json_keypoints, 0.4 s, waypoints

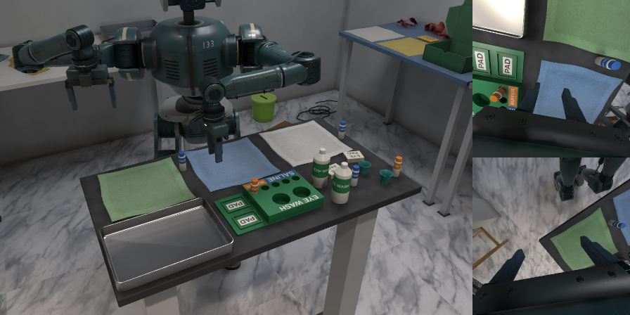R 289 -301 1025, 0 1 -100, 0 100 1, 110. L 434 64 911, 0 2 -100, -94 -35 -1, 44. Base. Camera 1494 45 1575, -84 6 -54, 8 100 -1
{"right": {"points": [290.0, -302.2, 1145.3, 289.4, -366.2, 1024.7, 289.4, -236.2, 1025.8]}, "left": {"points": [433.4, 61.9, 1031.3, 403.8, 52.6, 911.1, 463.6, 74.7, 911.6]}, "base": [0.0, 0.0, 0.000]}

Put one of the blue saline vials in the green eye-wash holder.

{"right": {"points": [290.0, -302.3, 1145.2, 289.4, -366.3, 1024.7, 289.4, -236.3, 1025.8]}, "left": {"points": [342.0, -45.4, 1015.4, 313.5, -54.8, 894.9, 373.2, -32.7, 895.9]}, "base": [-0.2, -0.2, 0.000]}
